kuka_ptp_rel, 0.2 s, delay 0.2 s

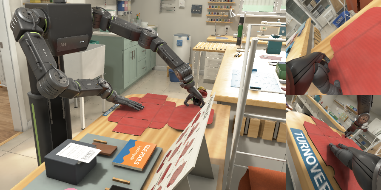R joints 46 15 -105 99 -6 -54 78, 353 116 -27, 12 16 -98, 74 64 20, 39, tips 56 76 71, 29 123 78, 4 132 82, -19 125 78, -42 104 69. L joints 69 34 -100 51 63 -45 61, 635 319 3, -16 -8 -98, -89 -43 18, 30, tips 13 -10 91, 13 -69 91, 5 -37 63, -8 -34 55, -18 -33 50. Torso joints 815. Base. Camera 1118 -887 535, -52 78 -34, 83 56 2

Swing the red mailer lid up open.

R: GRIP(48.1)
L: PTP_REL {A1 2.59, A2 4.30, A3 0.66, A4 7.73, A5 -0.78, A6 -2.56, A7 1.00}
L: GRIP(30.0)
